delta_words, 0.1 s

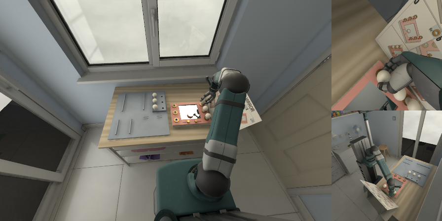R 312 687 636, -60 80 -8, 79 60 11, 33, tips 14 22 124, 24 70 125, 6 71 125. Base. Head -5 52. Camera 1528, 0 79 62, 100 0 0

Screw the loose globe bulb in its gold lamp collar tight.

R left 1 near 1 cw 28 close 15t503513498i499493498m500495498 B500500500
